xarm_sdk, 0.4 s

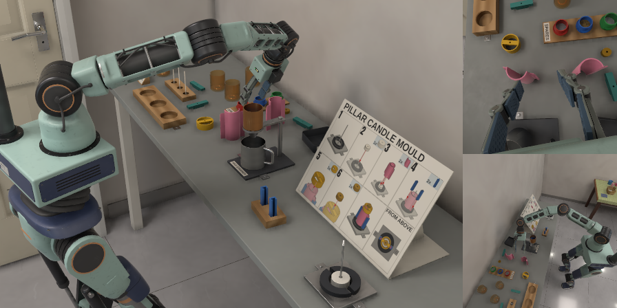R 682 40 157, 3 49 -87, 100 -4 1, 66. Base. Camera -536 -1327 1078, 54 66 -53, 77 -64 -2
arm.set_servo_cartesian([681.5, 40.3, 157.1, 179.0, -29.7, 88.2])
arm.set_gripper_position(404)
base.move(0.0, 0.0, 0.0)

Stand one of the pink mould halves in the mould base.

arm.set_servo_cartesian([681.6, 40.1, 157.5, 179.0, -29.6, 88.1])
base.move(17.4, -3.6, 0.0)
